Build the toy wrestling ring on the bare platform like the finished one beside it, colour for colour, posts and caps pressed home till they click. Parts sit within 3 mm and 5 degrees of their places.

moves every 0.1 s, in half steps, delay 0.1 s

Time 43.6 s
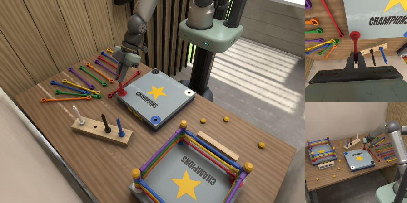C548 R461631398462582458574500433010e529521470

R500510500
R500514500
R500518500
R500522500
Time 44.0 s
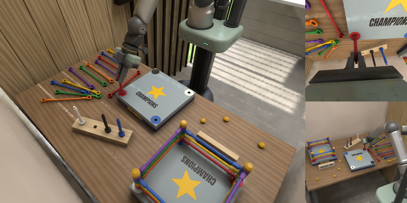C548 R461632398461582458574500433010e529521470

R500524500
hold
hold
R500512500
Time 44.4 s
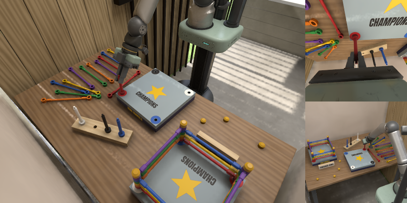C548 R461632398462582458574500433010e528522470

R500504500500500500522
R500502500
R498498500500500500500
hold
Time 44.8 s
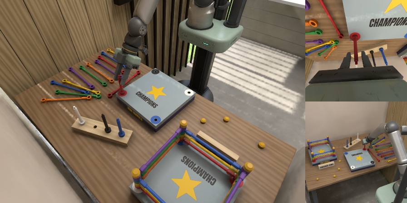C548 R461633398462582458574500433032e528522470

R502496502
R511478511
R520458518
R526446513
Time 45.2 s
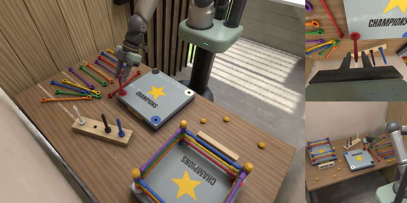C548 R463629400462582458574500433032e530520471

R528448495
R534454466502500498500
R537464434504500498500
R528502410506500497500
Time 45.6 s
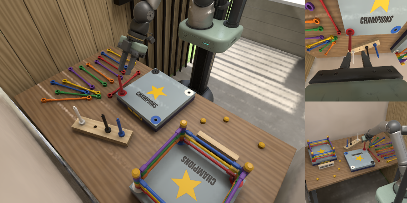C548 R470618396463583458574500433032e539514474

R513540398506500495500
R502566393505500493500
R498572394506500495500
R496572394506498495500
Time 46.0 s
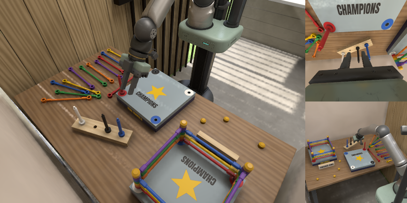C548 R473626376465586462574500433032e542527457

R492566396504498496500
R482544413502500498500
R479520434
R484506466
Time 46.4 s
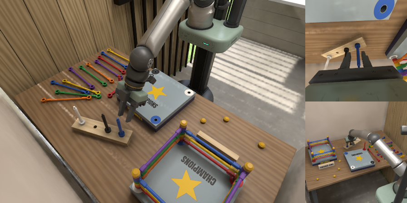C548 R470639353468588466574501433032e538551442

R493502489
hold
hold
R493518495500500498500
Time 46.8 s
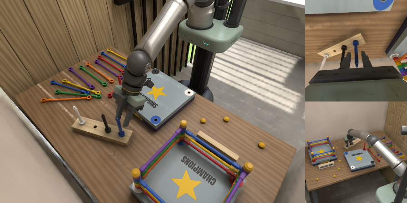C548 R469640350468588465574500433032e535557440

R489534487
R484544484
R488538485
R493524493
